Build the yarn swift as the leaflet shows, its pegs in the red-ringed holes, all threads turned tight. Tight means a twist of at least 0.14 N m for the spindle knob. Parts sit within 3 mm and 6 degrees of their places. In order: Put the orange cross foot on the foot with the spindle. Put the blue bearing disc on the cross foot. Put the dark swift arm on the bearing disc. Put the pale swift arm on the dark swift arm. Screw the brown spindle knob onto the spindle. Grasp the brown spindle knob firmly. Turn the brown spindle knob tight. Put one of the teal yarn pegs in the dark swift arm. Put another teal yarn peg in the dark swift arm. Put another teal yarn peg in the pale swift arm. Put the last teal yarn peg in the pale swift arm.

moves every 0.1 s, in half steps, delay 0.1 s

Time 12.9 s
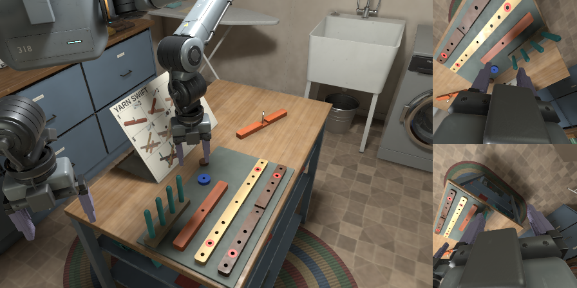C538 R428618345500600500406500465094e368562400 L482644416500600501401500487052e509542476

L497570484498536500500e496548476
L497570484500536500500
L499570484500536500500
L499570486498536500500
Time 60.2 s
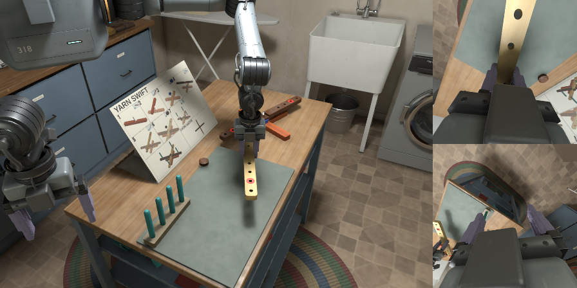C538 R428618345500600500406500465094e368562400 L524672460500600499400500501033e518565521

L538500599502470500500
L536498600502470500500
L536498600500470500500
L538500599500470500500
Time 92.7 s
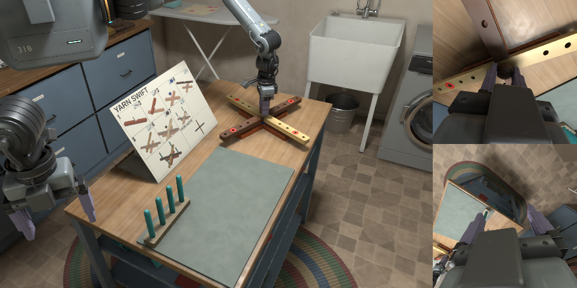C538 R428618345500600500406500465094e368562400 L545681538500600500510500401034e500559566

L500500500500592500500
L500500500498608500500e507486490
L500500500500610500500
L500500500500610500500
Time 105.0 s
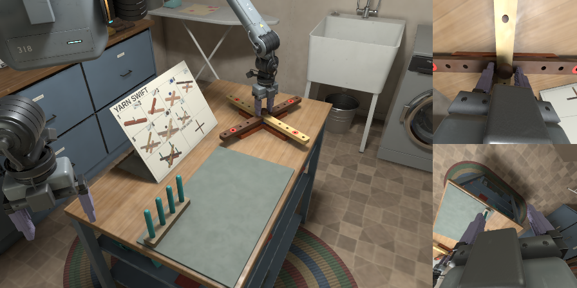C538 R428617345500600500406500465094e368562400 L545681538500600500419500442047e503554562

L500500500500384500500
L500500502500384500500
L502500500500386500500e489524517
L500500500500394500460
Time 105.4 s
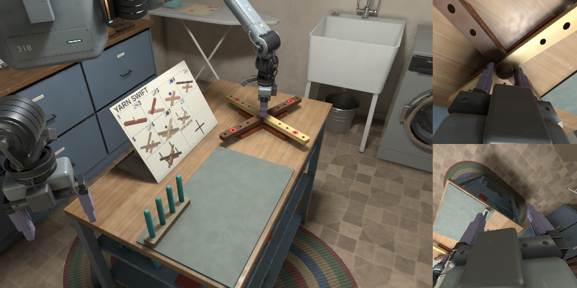C538 R428618345500600500406500465094e368562400 L545681538500600500494500400047e501557565

L498500500500432500460
L500500500500476500460
L500500500500498500460
L500500500500502500490
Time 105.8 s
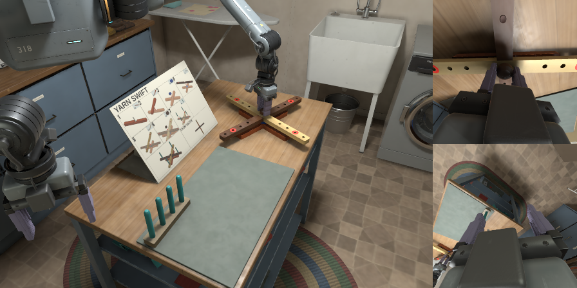C538 R428617345500600500406500465094e368562400 L545681538500600500544500410035e499561567

L500500500500500500490
L500500500500500500490
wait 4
L500500500500550500500
L500500500500598500500
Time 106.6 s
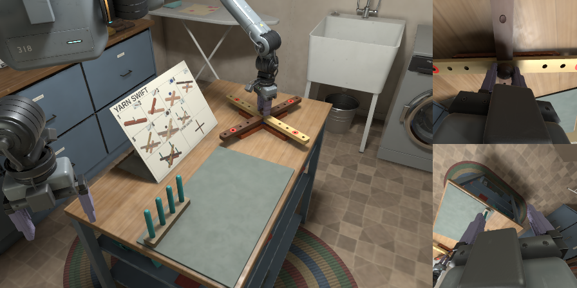C538 R428618345500600500406500465094e368562400 L545681538500600500544500410034e499561567

L500500500500614500500e511480487
L500500500500616500500
L500500500500616500500
L500500500500616500500e511486485
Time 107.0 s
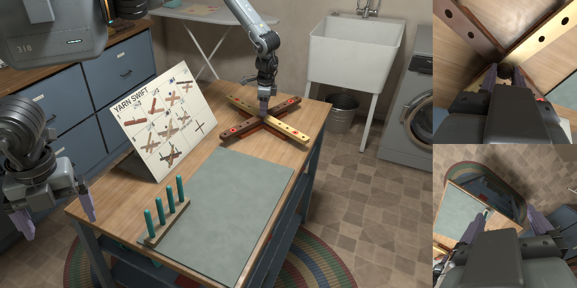C538 R428618345500600500406500465094e368562400 L545681538500600500465500406034e501556564

L500500500500616500500
L500500500500616500500
L500500500500616500500e507490488
L500500500500616500500
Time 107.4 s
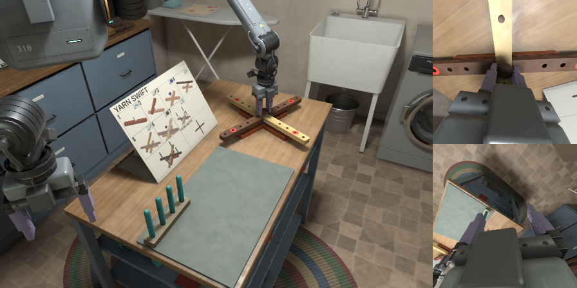C538 R428618345500600500406500465094e368562400 L545681538500600500405500468034e504552561

L500500500500616500500
L500500500500616500500
L500500500500616500500
L500500500502616500500e507494488
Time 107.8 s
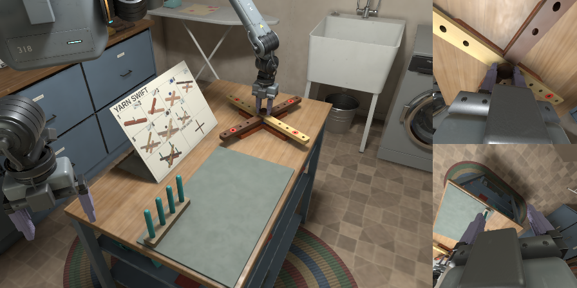C538 R428617345500600500406500465094e368562400 L545681538500600499415501553034e505550558

L500500500502616500500
L500500500500616500500
L500500500500616500500
L500500500500616500500
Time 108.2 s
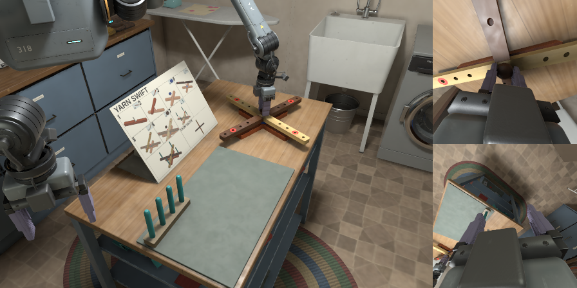C538 R428618345500600500406500465094e368562400 L545681538500600500488500599034e507548555

L500500500500616500500e505496490
L500500500500616500500
L500500500500616500500
L500500500500616500500
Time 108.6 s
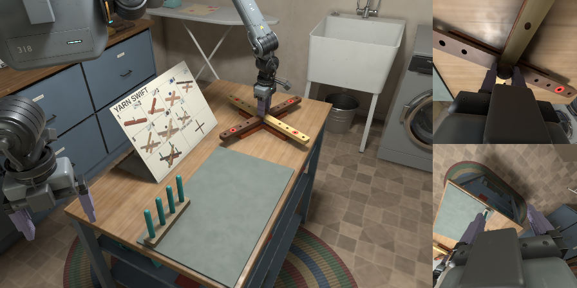C538 R428618345500600500406500465094e368562400 L545681538500600500569500572034e508547552

L500500500500616500500
L500500500500616500500e505500492
L500500500500616500500
L502500500500608500513
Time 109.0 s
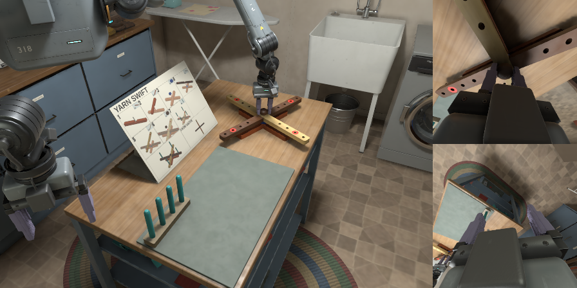C538 R428618345500600500406500465094e368562400 L545682538500600500600500492034e509545549

L502500500500568500500
hold
hold
hold
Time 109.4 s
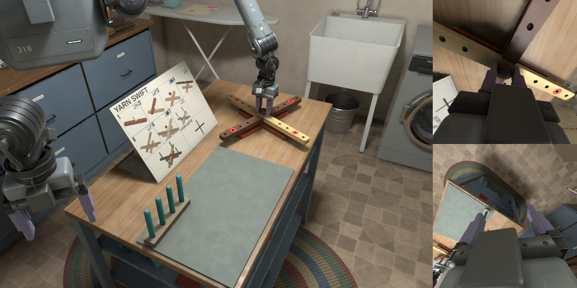C538 R428618345500600500406500465094e368562400 L545682538500600500583500444034e510545548

L500500500500500500500
L498500500500492500500
L498500500500450500500
L500500502500408500500
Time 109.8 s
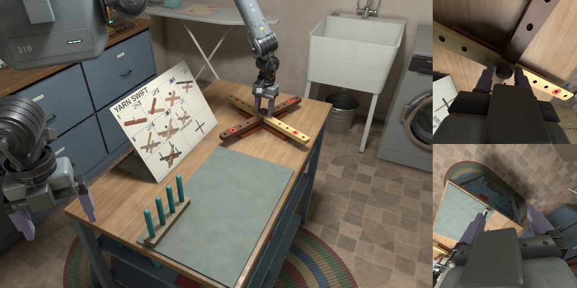C538 R428618345500600500406500465094e368562400 L545682538500600500584500446047e510545548

L500500502500388500500
L500500500500384500500e493508518
L500500498500384500500
L500500500500384500500
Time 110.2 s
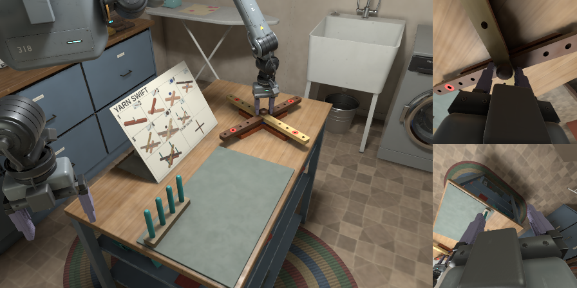C538 R428618345500600500406500465094e368562400 L545682538500600500598500521047e509546550

L500500502502384500500
L500500502502384500500
L500500498500384500500e493510516
L500500500500384500500
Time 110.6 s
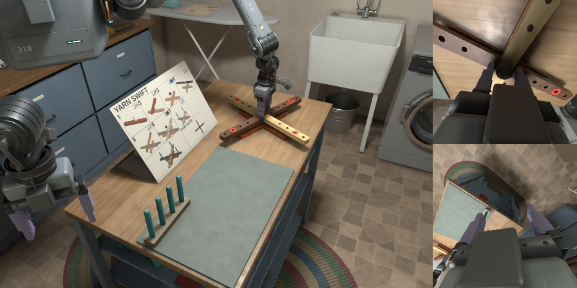C538 R428618345500600500406500465094e368562400 L545682538500600500546500589047e508547552

L500500500500384500500
L500500500500384500500
L500500500500384500500
L500500500502384500500e491512517
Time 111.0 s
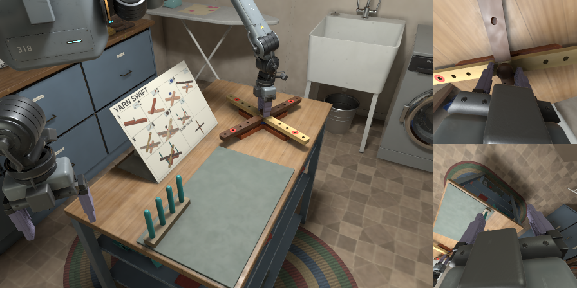C538 R428618345500600500406500465094e368562400 L545682538500600499460500592047e506549555

L500500500502384500500
L500500500500384500500
L500500500500384500500
L500500500500384500500
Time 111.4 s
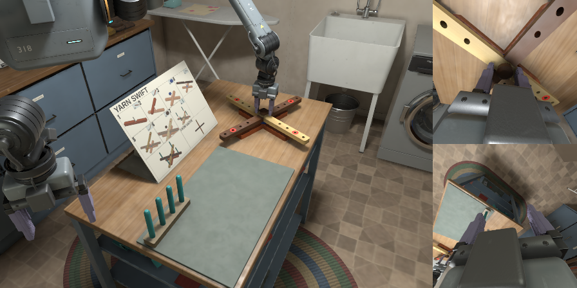C538 R428618345500600500406500465094e368562400 L545682538500600500404500527047e505551559

L500500500500386500500e491514515
L500500500500384500500
L500500500500384500500
L500500500502384500500e489520517
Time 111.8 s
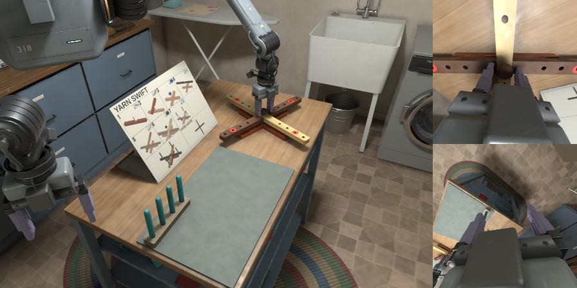C538 R428618345500600500406500465094e368562400 L545681538500600500418500442047e503554562

L500500500500384500500
L500500500500384500500
L500500502500386500500
L500500498500394500460
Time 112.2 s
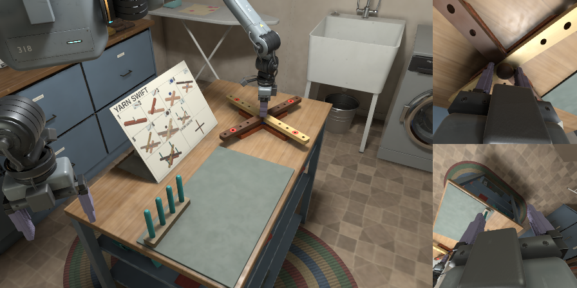C538 R428618345500600500406500465094e368562400 L545681539500600500493500400047e501558565

L498502500500434500460
L500500500500476500460
hold
L500500500500500500460
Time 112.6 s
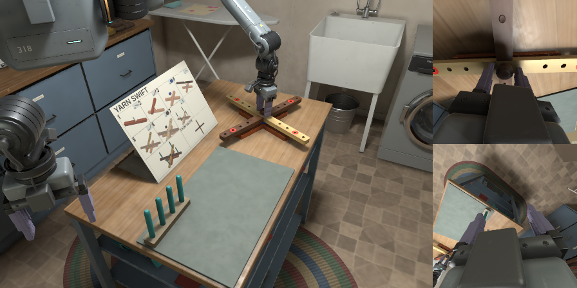C538 R428618345500600500406500465094e368562400 L545682538500600500544500410041e499560567

hold
hold
hold
L500500500500550500500e502496496
L500500500500598500500
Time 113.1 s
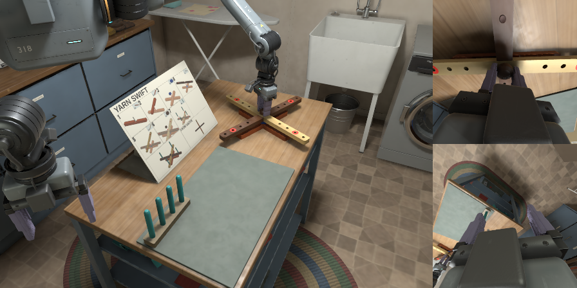C538 R428618345500600500406500465094e368562400 L545682538500600500539500408034e499560567

L500500500500612500500
L500500500500614500500
L500500500500616500500
L500500500500616500500e507486490
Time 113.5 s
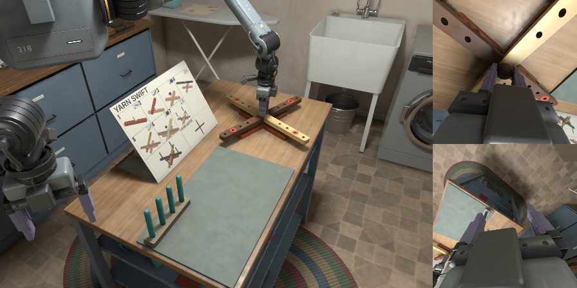C538 R428618345500600500406500465094e368562400 L545682538500600500455500411034e502556564

L500500500500614500500
L500500500500614500500
L500500500500614500500
L500500500500616500500
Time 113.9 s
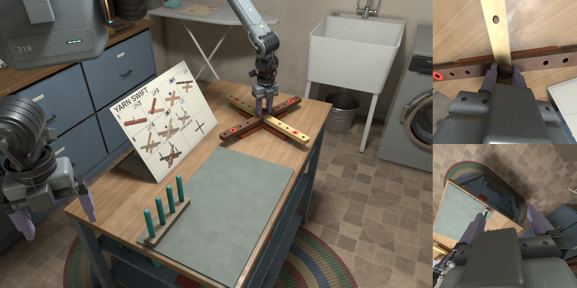C538 R428618345500600500406500465094e368562400 L545682538500600500403500477034e504553561

L500500500500616500500e507492488
L500500500500614500500
L500500500500614500500
L500500500500616500500
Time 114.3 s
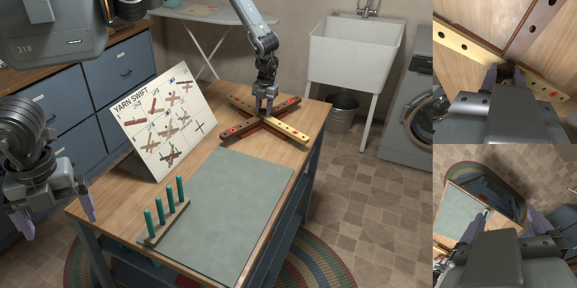C538 R428618345500600500406500465094e368562400 L545682538500600500420500560034e505550558

L500500500500616500500
L500500500500614500500e507496488
L500500500500614500500
L500500500500616500500
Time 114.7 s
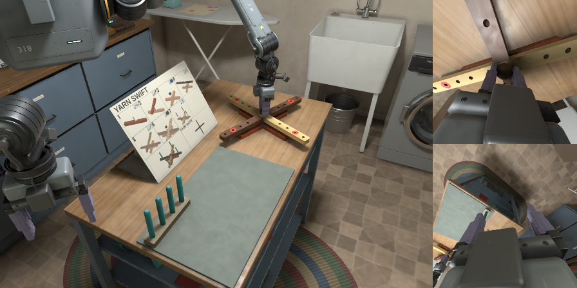C538 R428617345500600500406500465094e368562400 L545682538500600500495500600034e507548555

L500500500500614500500e505496490
L500500500500614500500
L500500500500614500500
L500500500500616500500
